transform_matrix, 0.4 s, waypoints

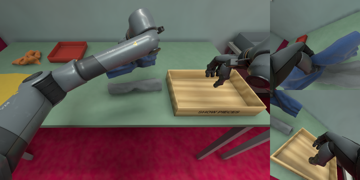R 492 -311 191, 1 1 -100, 100 1 1, 40, tips 17 18 124, 26 75 125, 6 75 124, -15 75 121. L 639 22 183, -1 -1 -100, -83 -56 1, 10, tips 16 -25 124, 24 -53 126, 6 -50 126, -13 -49 122. Base. Head 0 49. Camera 129 0 536, 66 0 -75, 0 -100 0
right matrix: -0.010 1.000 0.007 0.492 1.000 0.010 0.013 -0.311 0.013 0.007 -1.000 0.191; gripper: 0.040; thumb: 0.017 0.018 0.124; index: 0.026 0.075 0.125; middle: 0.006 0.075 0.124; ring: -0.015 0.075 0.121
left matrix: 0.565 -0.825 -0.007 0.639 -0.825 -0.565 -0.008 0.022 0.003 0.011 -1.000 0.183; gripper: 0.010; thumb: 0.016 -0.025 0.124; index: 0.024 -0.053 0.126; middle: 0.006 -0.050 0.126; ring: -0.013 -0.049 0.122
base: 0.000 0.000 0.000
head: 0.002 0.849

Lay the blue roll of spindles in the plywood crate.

right matrix: -0.003 1.000 0.000 0.491 1.000 0.003 0.012 -0.315 0.012 0.000 -1.000 0.191
left matrix: 0.623 -0.782 -0.008 0.640 -0.782 -0.623 -0.007 0.011 0.000 0.011 -1.000 0.182; gripper: 0.000; thumb: 0.018 -0.044 0.120; index: 0.023 -0.042 0.121; middle: 0.006 -0.044 0.123; ring: -0.013 -0.047 0.121
head: 0.003 0.848
